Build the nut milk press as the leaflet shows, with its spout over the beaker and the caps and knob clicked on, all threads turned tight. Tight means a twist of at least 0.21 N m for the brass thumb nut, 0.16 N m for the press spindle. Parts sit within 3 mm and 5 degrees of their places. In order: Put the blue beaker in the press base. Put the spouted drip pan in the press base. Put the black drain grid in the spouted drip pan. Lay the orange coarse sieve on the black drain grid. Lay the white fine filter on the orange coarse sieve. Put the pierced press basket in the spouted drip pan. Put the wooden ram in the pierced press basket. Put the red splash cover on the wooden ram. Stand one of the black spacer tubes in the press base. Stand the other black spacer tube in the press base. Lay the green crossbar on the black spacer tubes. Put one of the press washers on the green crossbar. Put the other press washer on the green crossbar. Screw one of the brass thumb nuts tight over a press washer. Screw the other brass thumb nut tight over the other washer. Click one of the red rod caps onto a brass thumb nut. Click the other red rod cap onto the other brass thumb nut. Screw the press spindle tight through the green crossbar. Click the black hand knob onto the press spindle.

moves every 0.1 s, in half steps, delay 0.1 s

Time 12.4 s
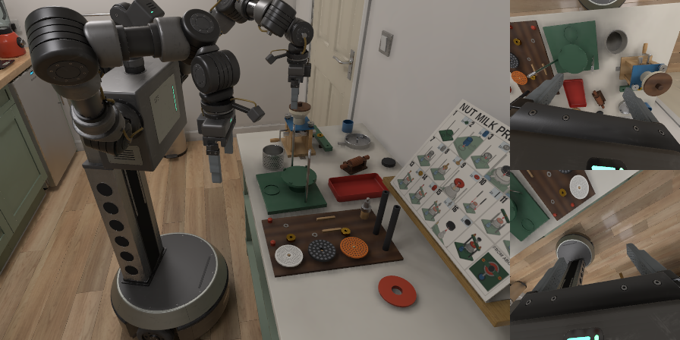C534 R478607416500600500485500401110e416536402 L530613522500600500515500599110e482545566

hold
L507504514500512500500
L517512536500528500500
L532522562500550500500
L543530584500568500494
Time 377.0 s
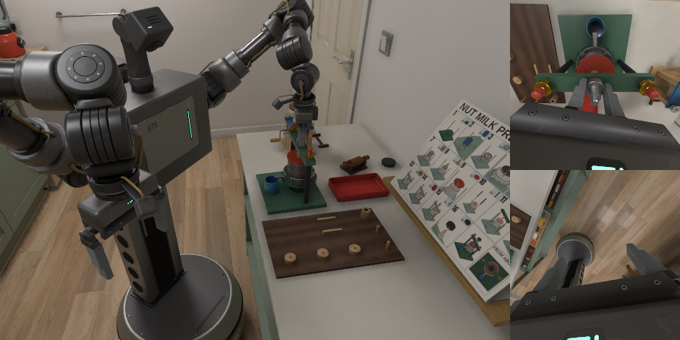C534 R446607353500600500447500415110e384536365 L534640498500600500505500600030e531553558

hold
L500500500500498500500
L500500500500466500500e496494500
L500498500500422500500
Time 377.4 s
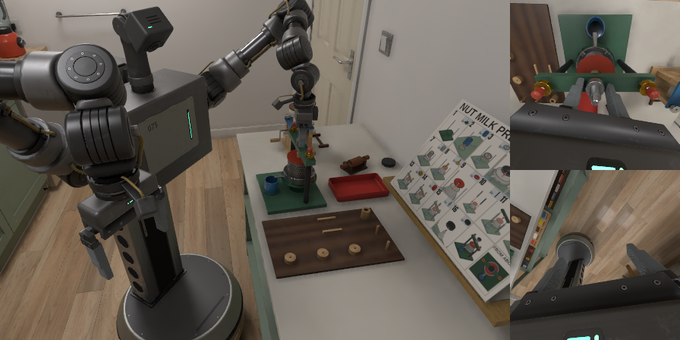C534 R446607353500600500447500415110e384536365 L534640498500600500499500600040e531552558

L500498500500392500500
L500500500500384500500e503502501
L501502502500384500500
L501500502500382500500
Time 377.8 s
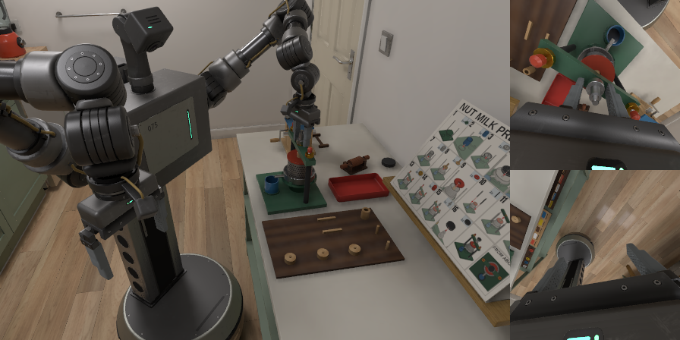C534 R446607353500600500447500415110e384536365 L534640498500600500439500580040e531553558

L500500500500382500500e501502502
L499498498500382500500
L499498498500384500500
L498500501500384500500e501500502
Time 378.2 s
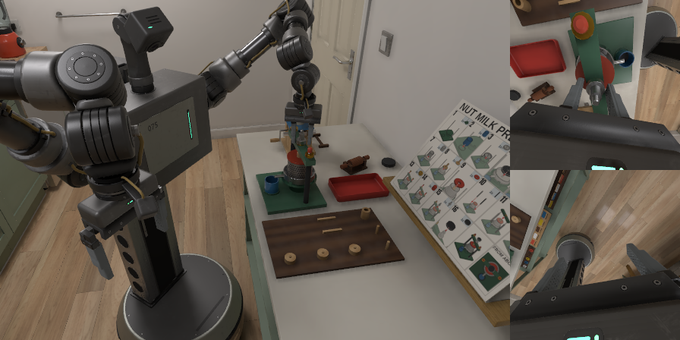C534 R446607353500600500447500415110e384536365 L534640498500600500401500513040e531553558

L501500502500382500500
L501500502500382500500
L500500500500382500500e501502502
L500500500500384500500
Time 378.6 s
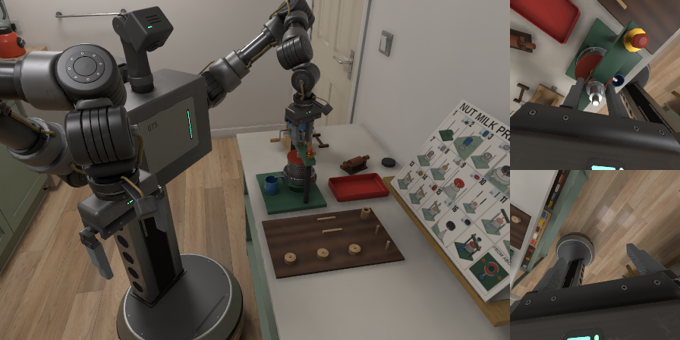C534 R446607353500600500447500415110e384536365 L534640498500600500421500439040e532553558

L500500500500384500500
L499500498500382500500e500500500
L498500501500382500500
L500500500500384500500
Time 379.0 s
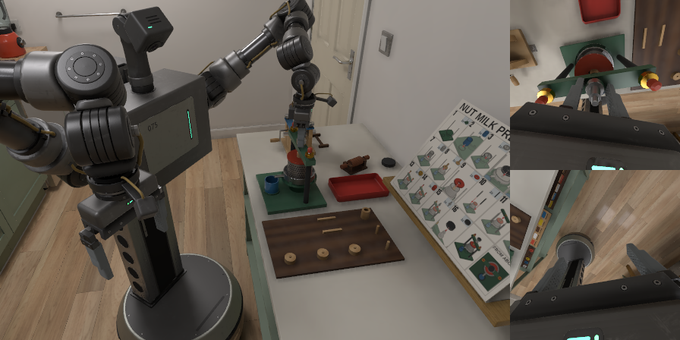C534 R447607353500600500447500415110e384536365 L534640498500600500487500401040e532554559

L500500500500382500500e502502499
L500500500500382500500
L500500500500382500500
L500500500501382502500e500500500
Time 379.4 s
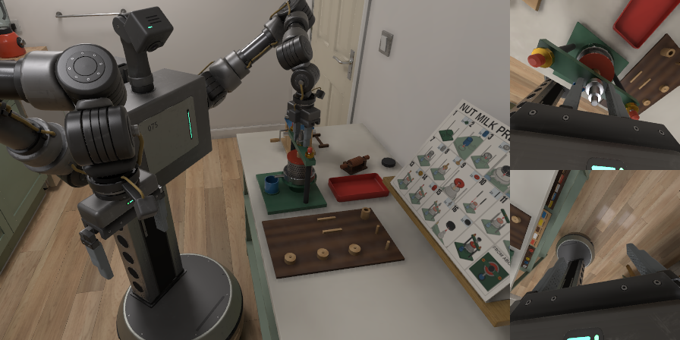C534 R447607353500600500447500415110e384536365 L534640498500600500561500421040e532554559

L500500500501382502500
L500498500500386500500
L498500501500420500500
L498500501500462500500
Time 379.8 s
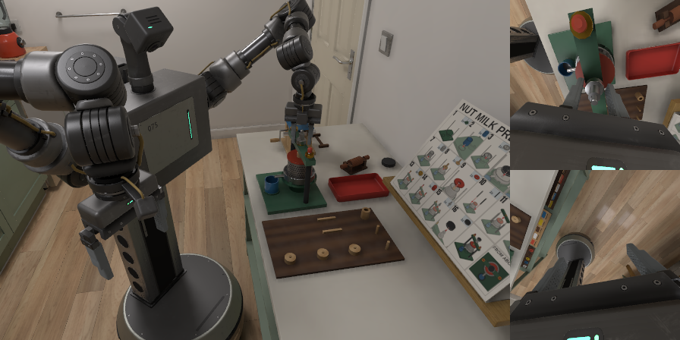C534 R446607352500600500447500415110e384536365 L534640498500600500600500490040e532555559

L500500500500490500500
hold
L500500500
L500500500500502500460
hold
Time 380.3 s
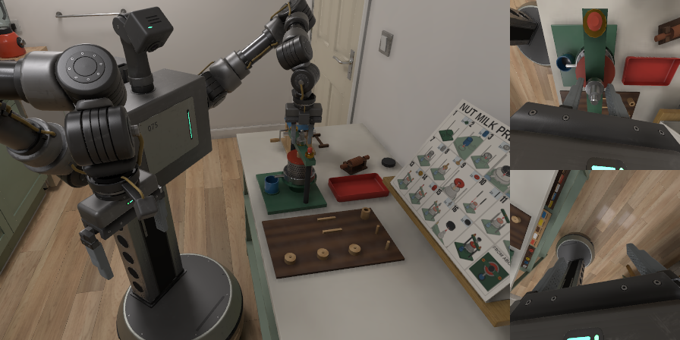C534 R446607352500600500447500415110e384536365 L534640498500600500600500495040e532555559

hold
L501500502
L501500502500516500500
L501500502500556500500e497494499
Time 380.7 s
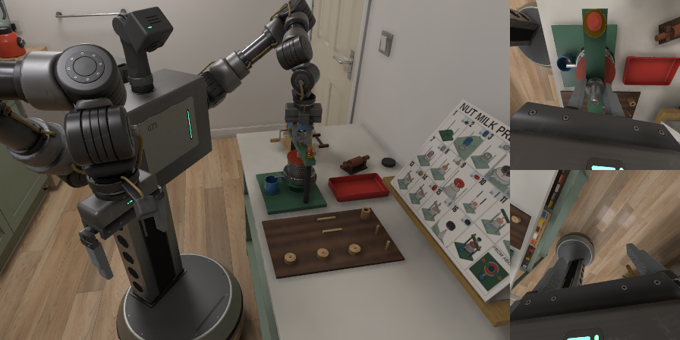C534 R446607353500600500447500415110e384536365 L534640498500600500600500494030e532555559

L501500502500594500500
L501500502500616500500
L501500502500618500500e497496499
L501500502500618500500
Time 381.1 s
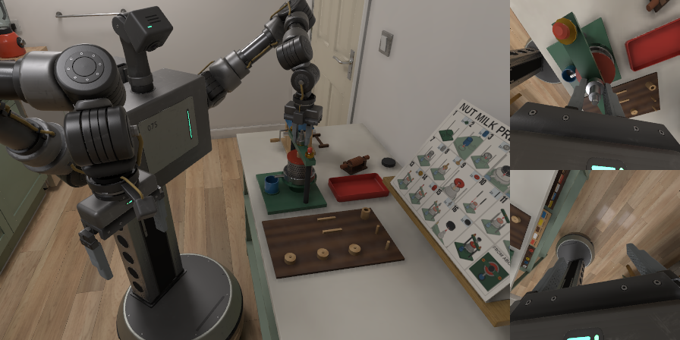C534 R446607352500600500447500415110e384536364 L534640498500600500584500445030e532555559

L501500502500618500500
L503500501500618500500e497498499
L503500501499620498500
L502500499499620498500
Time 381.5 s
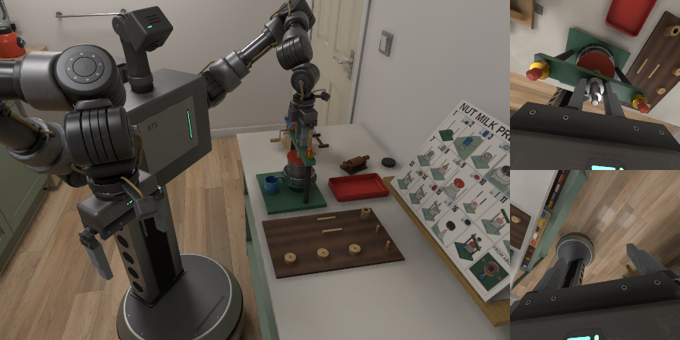C534 R446607352500600500447500415110e384536364 L534640498500600500520500402030e532554558

L502500499500620500500e498496501
L502500499498618501500
L502500499498618501500
L502500499497618499500e497496504
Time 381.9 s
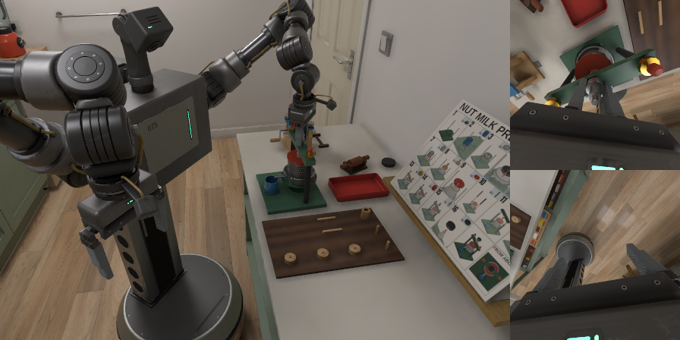C534 R446607353500600500447500415110e384536365 L534640498500600500444500417030e532554558

L502500499498618501500
L502500499498618501500
L500500500498610501500e497500504
L500500500498586501500
